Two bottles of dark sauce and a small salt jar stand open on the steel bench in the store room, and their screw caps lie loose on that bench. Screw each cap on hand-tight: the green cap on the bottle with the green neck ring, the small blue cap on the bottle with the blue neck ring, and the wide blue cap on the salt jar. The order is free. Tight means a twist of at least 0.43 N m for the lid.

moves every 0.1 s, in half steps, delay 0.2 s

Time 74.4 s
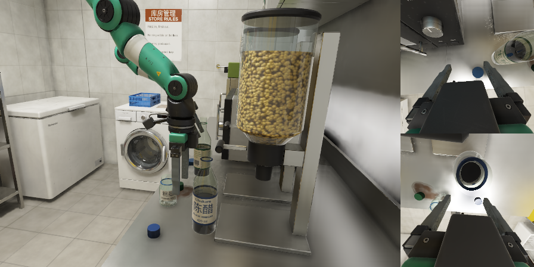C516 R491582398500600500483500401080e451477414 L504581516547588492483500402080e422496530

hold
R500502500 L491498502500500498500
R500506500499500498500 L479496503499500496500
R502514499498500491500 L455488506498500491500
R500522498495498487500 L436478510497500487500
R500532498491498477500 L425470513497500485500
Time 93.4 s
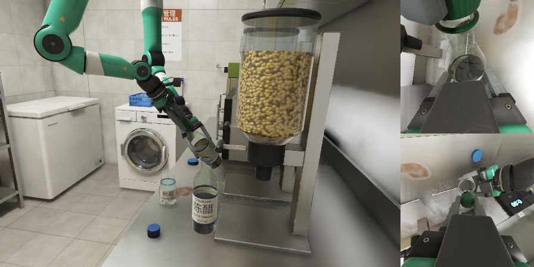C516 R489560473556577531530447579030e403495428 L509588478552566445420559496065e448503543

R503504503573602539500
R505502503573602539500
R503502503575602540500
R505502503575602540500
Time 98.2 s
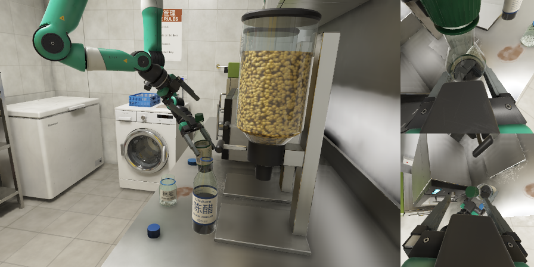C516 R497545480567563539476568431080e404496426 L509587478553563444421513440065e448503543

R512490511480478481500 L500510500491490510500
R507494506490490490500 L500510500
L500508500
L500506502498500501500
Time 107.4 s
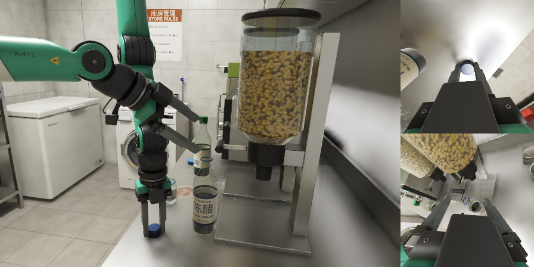C516 R501542383569558542505554416080e407496325 L475611387500600500409500458031e460500419

hold
hold
hold
L500498500498500500500
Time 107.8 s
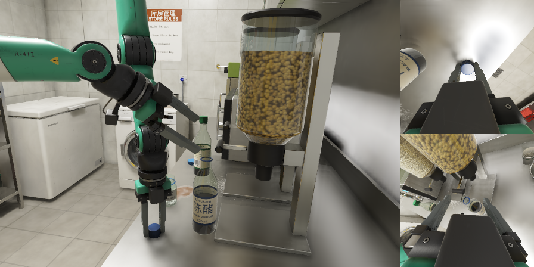C516 R501542383569558542505554416080e407496325 L475611387500600500409500458030e460500419

L500496500494498499500
L500490502491498496500
L502484500485496492500
L503472503481484492500
L507462506477468493500
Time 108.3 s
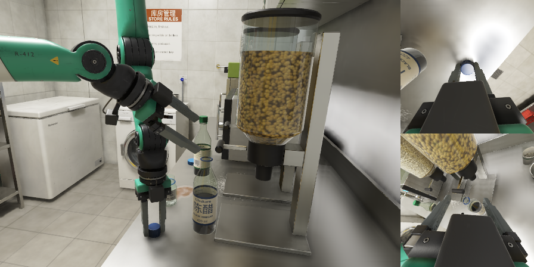C516 R501542383569558542505554416080e407496325 L475609387502600496410500457030e456502427

L512454509472444496500
L516452510471426500500
L520446513470410503500
L521442515469402509500
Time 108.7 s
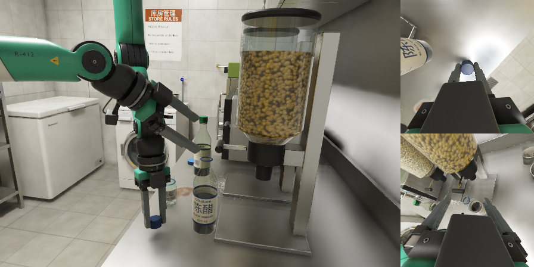C516 R501542383569558542505554416080e407496325 L477602388508598483423495437030e449503442

L523436518466398513500
L522432519466396515500
L520426519463396516500
L518420521463398518500
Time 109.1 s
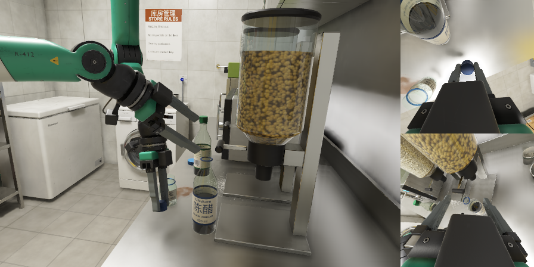C516 R501542383569558542506554416080e407496325 L480591391516594471474476406030e441501454

L517414522459400519500
L517408524458402521500
L515402526454402522500
R500502500498500500500 L515398526453404524500
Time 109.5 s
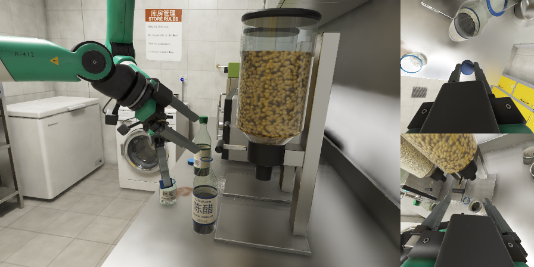C516 R501542383569558542506554416080e407496325 L483578394525590464530457414030e434498461

R502514500493494496500 L513398525451410524500
R502532500484486490500 L511402523454418522500
R503562505471474483500 L508418518461434520500
R500588510460464478500 L507438514470450514500
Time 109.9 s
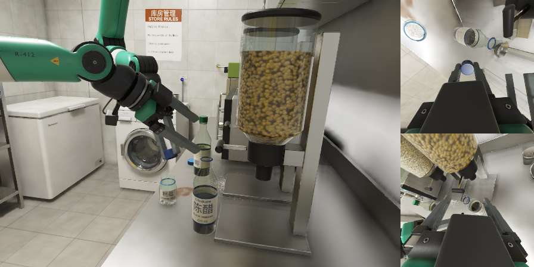C516 R501544383569559542508552415080e407497325 L486557400537582457579448469030e422491471

R496610516451454474500 L506462508480470508500
R491620521449448474500 L503482505489484504500
R487610522454452477500
R487588520463462483500
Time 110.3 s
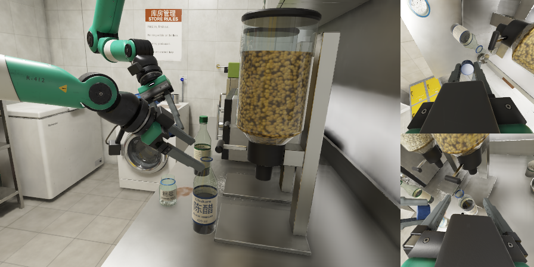C516 R501560385567560544536526410080e413499328 L487546402544578455588452503030e418487473

R489558514476474490500
R492534508485484494500
R495516503
hold
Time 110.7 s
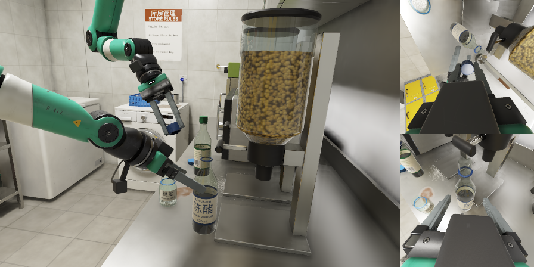C516 R499575388564562545556503417080e419501331 L487546402544577454588452504030e418487473

hold
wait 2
R505506505
R512514509
R525526518
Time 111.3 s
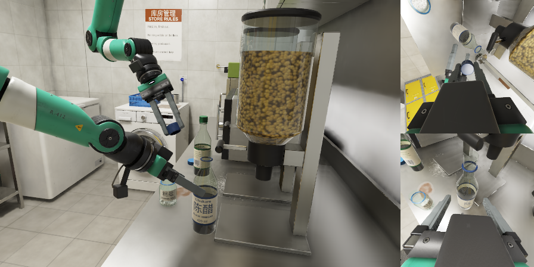C516 R499577389563563546559500419080e420501331 L487546402544577454588452504030e418487473

R533536526
R540544532500498500500
R543546535
R540540530
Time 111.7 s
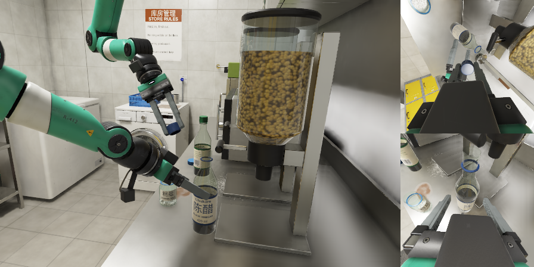C516 R503582392563563546559500419080e429503338 L487546402544577455588452504030e418487473

R533530524
R521520515
R512512509
R505506503
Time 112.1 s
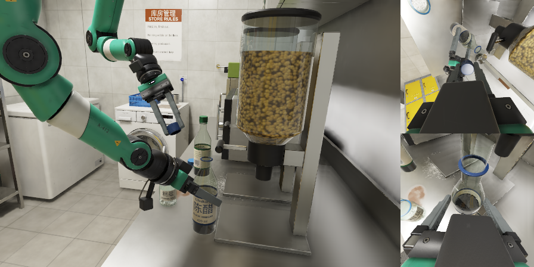C516 R510589398563562546559500419080e441503347 L487546402544577454588452504030e418487473

hold
hold
R500500500500500500460
R500500500500500500460
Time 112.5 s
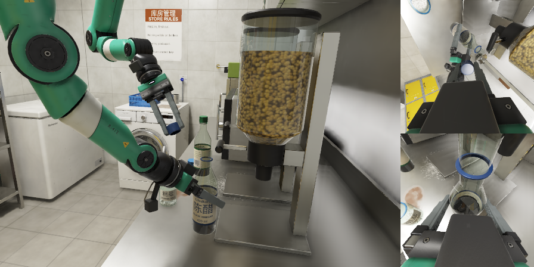C516 R511590398563563546559500419080e443502348 L487546402544577454588452504030e418487473

R500500500500500500460
R500500500500500500460
R500500500500500500460
R498500500500500500490
R498500500500500500490
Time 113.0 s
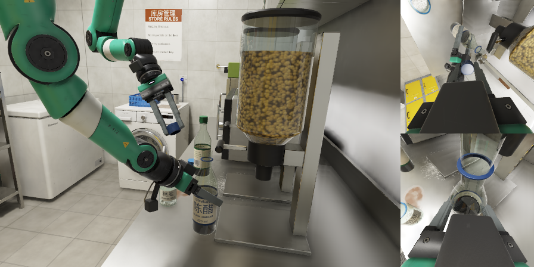C516 R511590398563563546559500419062e443502348 L487546402544577454588452504030e418487473

R500500500500500500490
hold
hold
hold
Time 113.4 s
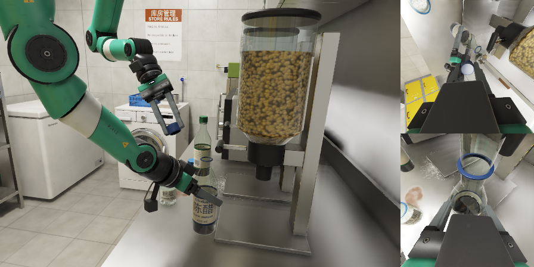C516 R511590398563563546559500420062e443502348 L487546402544577454588452504030e418487473

hold
hold
R500498500
R500494500498500500500
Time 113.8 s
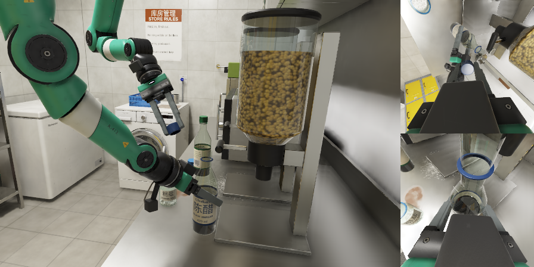C516 R511590398563563546559500419062e443502348 L487546402544577454588452504030e418487473

R501488496495496497500 L500498500500498502500
R502484492489492493500 L500498500497496503500
R501486486484488488500 L500500500497494505500
R501488480479484485500 L500500500495492503500
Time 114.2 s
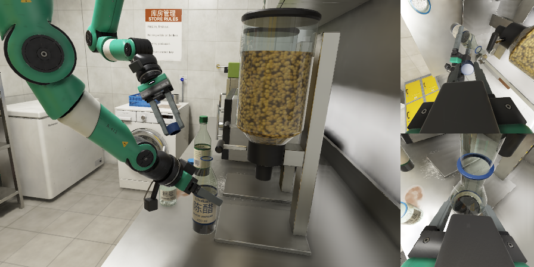C516 R511589398563563546560498420062e440503346 L487546402544577454588453505030e417487473

R504490474472480481500 L500500500495492503500
R500494473468478480500 L498500500495492503500
R500496473468476480500 L500500500497492505500
R500498471468476480500 L500500500497494505500
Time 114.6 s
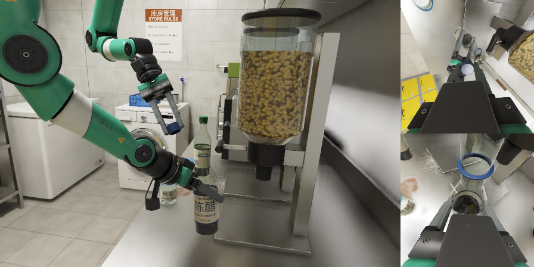C516 R511587395564564544567483427062e437503344 L487546402544577454589455510030e418487474

R500498471467476482500 L500500500497494505500
R500496471467476482500 L500502500495494503500
R498496473469476485500 L503506497497494503500
R498496475471476485500 L505510495497494503500
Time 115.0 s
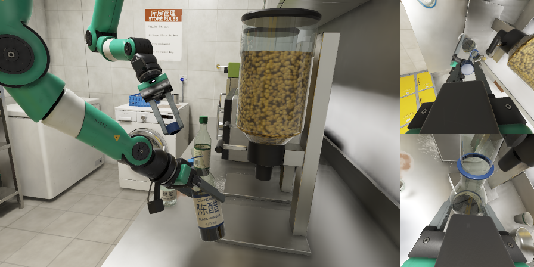C516 R511587389565565539574458447062e434503342 L486546402543578454590459515030e417487473

R501496480476480488500 L508514492
R500498484481484492500 L508516492
R500498490489490493500 L508514492
R499498494493494496500 L508510494
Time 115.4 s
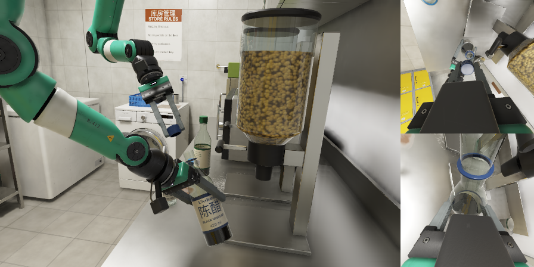C516 R511586386566565537575444464062e432503341 L487548401544578454590461519030e419488472

R501498496
L500504498
hold
hold
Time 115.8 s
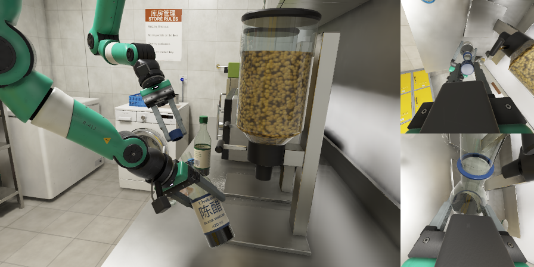C516 R511586384566566536575441471062e431503340 L488550400544578454590461519030e420490471

hold
hold
hold
L502502499
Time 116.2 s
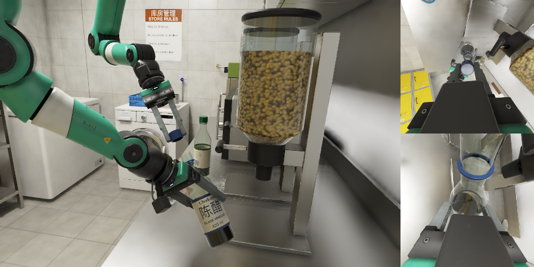C516 R511586384566566536575441471062e431503340 L488550400544578454590461519030e420490471

L507508497
L512516494
L514522491
L517526488
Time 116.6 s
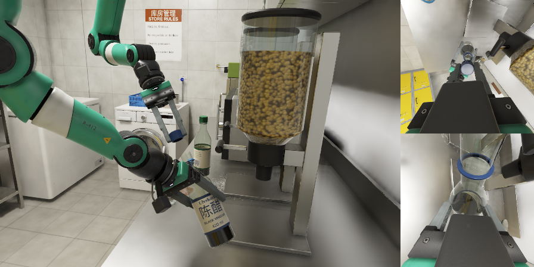C516 R511586384566566536575441471062e431503340 L489551400544578454590461519030e420491470

L517526488
L515524487
L513522489
L510518490
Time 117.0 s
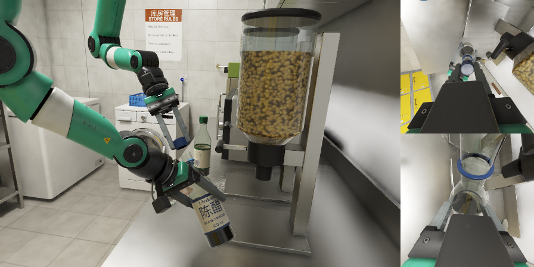C516 R511586384566566536575441471062e431503340 L492555397544577454590461519030e423493466

L508514492
L505510495
L503506497
hold
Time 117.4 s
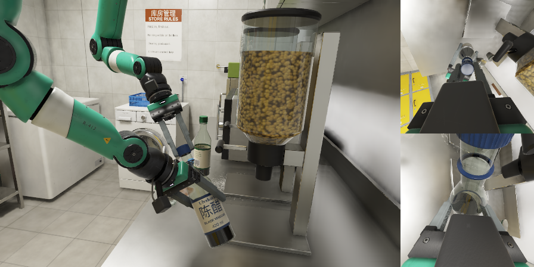C516 R511586384566566536575441471062e431503340 L494558396544578454590461519030e424494465

hold
hold
L502504499
L505508495
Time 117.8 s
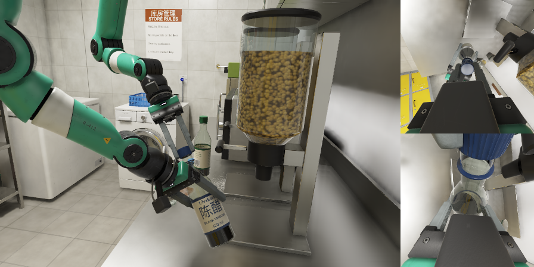C516 R511586384566566536575441471062e431503340 L494559395544578454590461519030e425495464

L508512494
L506510493
L505508495
L504504499500502498500
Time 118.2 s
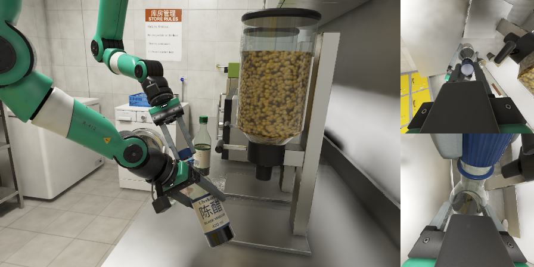C516 R511586384566566536575441471062e431503340 L495561394544578454590461519030e426496463

L505504497506512491500
L505502497514526483500
L502502499530552468500
L504502499541574454500
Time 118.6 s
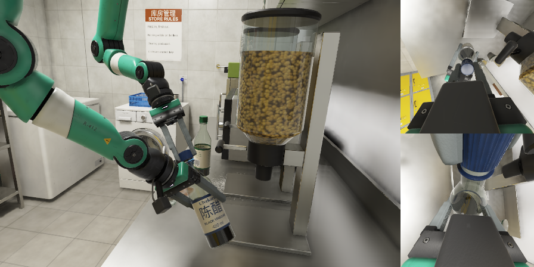C516 R511587384566566536575441471062e432503340 L495561394543578454590458514030e426496463

L505502497552592444500
L505502497555598441500
L503502497557600439500
L503502497557602439500
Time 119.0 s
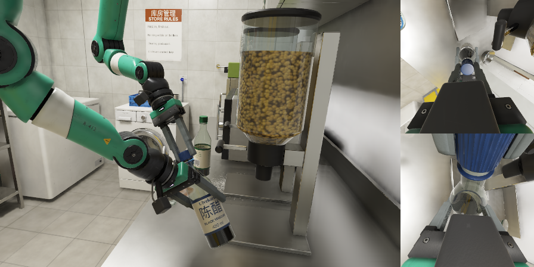C516 R511587384566566536575441471062e432503340 L495561394543577454569439461030e426496463

L503502497557602439500
L503502497557602439500
L503502497558602437500
L501502496558604437500
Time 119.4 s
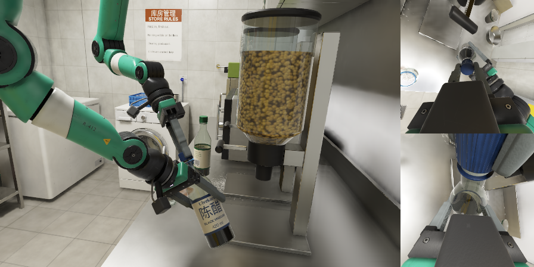C516 R511587384566566536575441471062e432503340 L495561394543578454503448415030e427496463

L501502496559602440500
L500502498559602440500
L500504498557602439500
L500504498557604439500
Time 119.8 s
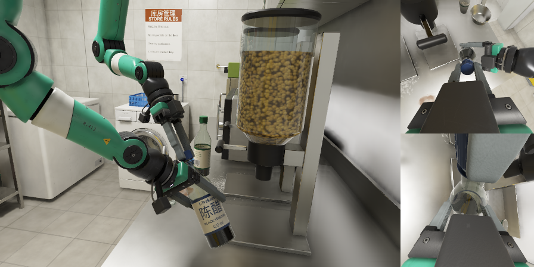C516 R511586384566566536575440471062e432503340 L495561393544577454442485420030e427496463

L500504500557602439500
L500504502559602440500
L497504503559602440500
L497504503559602440500
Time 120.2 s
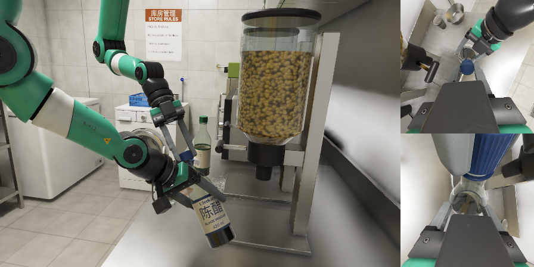C516 R511586384566566536575440472062e431503340 L495561393544577454410541484030e427496463

L499504504559600440500
L499504506557598441500
L499504506553590447500
L499504506546578453500
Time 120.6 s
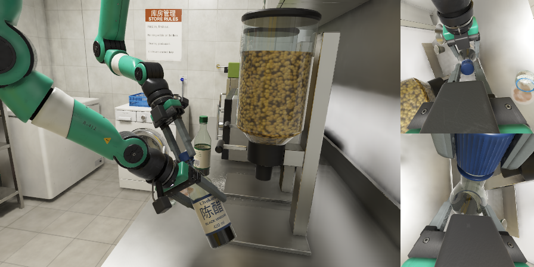C516 R511586384567566536575440472062e431503340 L495561393544577454444564553030e427496463

L499504504537562463500
L499504506529548472500
L499504506523534481500
L496504507517524488500
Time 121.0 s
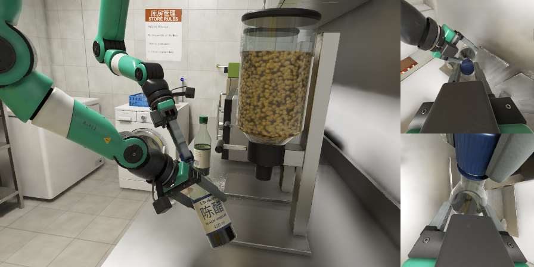C516 R512586383567565535574439471062e431503340 L495561393544577453494554584030e427496463

L496504507512514493500
L496504507
hold
hold
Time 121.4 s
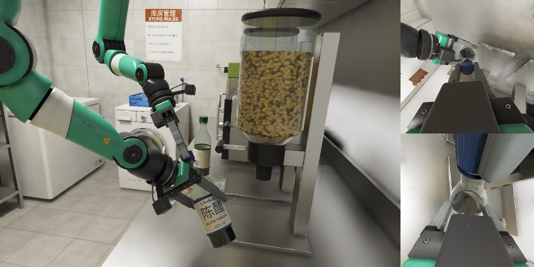C516 R512586383568565535573439471062e431503340 L496561393544576453509549587031e427496463

L494504509506502499514
hold
hold
hold
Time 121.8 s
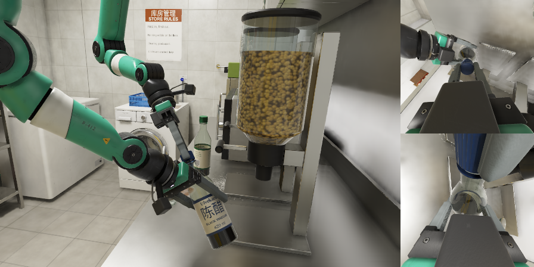C516 R512586383567565535574439471062e431503340 L495562393544577454509548587038e427496463

hold
L497494503
L492484508
R500500500502502500500 L489474520498496501500
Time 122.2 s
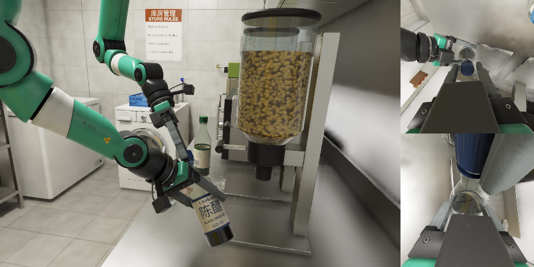C516 R511586384566566536575441471062e431503340 L495562394544577454510546588044e427496464

R501500502504504501500 L489470530495488505500
R503500507509508504500 L500472545492470508500
R502500511517512508500 L512480556487452513500
R502500519524518512500 L529494570479432518500
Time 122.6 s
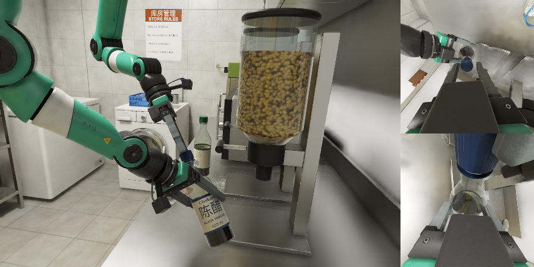C516 R511586385566566537575442469062e432503341 L493557398545577455505548588044e422493466

R501500523529522515500 L539508581475416521500
R502500525533526518500 L541516588471404520500
R502500527535526518500 L538522593469400519525
R501500529535526518500 L531522597465398517500
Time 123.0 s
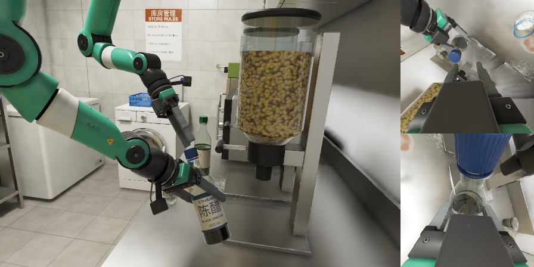C516 R511587388565565539575454452062e434503342 L498556411553578467462557573044e414491459

R500502529534526520500 L524522600464398512500
R500502529534526520500 L513522602463398510500
R500502529532524520500 L507522602463398508500
R499504522527522517500 L497522600464396506500
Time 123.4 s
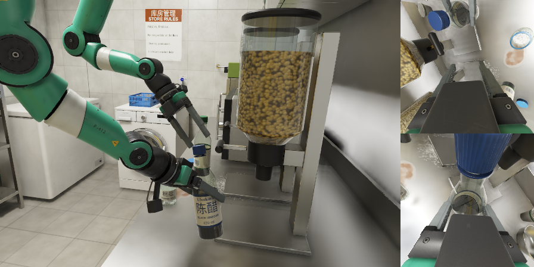C516 R512587394564564543569477431062e437503344 L503560428560579486424562521069e409491446

R500508518522516513500 L490522598463396502500
R499510512514510509500 L480522596464396498500
R498512508509506506500 L472524594464398496500
R500510502 L465522590465398492500
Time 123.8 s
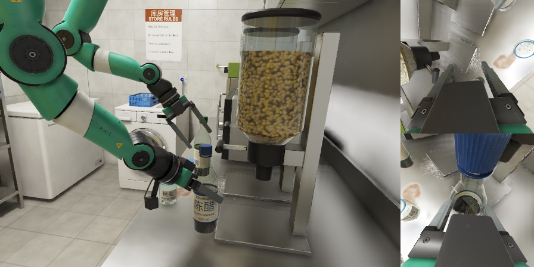C516 R511588398563563545560496420062e441503347 L503564446561579506431556455069e410491434

R500508500 L457522587466398488500
L450522583466396486500
L446522576469398485500
L446518565473408483500
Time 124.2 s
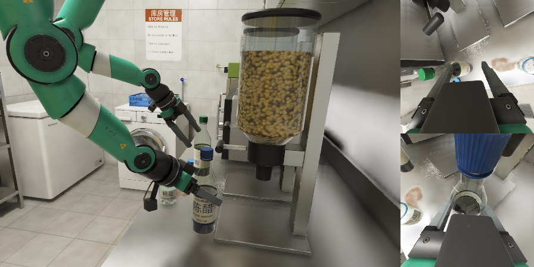C516 R511590398563563546559500419062e443502348 L496568462555580525478543412069e414491421

L449516552479422485500
L461512536484442488500
L474508525489462493500
L487502513495480497500
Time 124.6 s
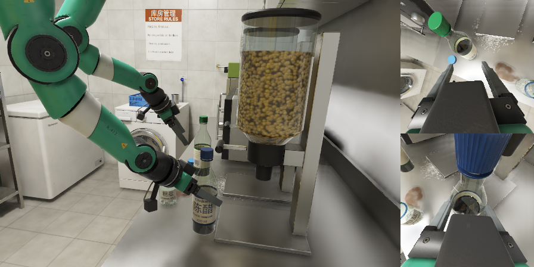C516 R511590398563563546559500419062e443502348 L487572472544581539533526409069e420491413

hold
L498500501
hold
hold
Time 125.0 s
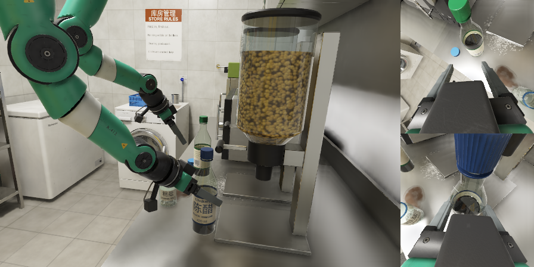C516 R511590398563562546559500419062e443502348 L484572475541581542545522413069e421492411

R500502500500500502518
hold
hold
R500500500500500500500
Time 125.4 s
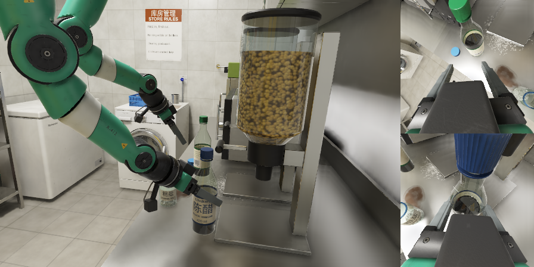C516 R511590398563563546559500419062e443502348 L484572475541581542545522413069e422492411

hold
hold
hold
R495498497
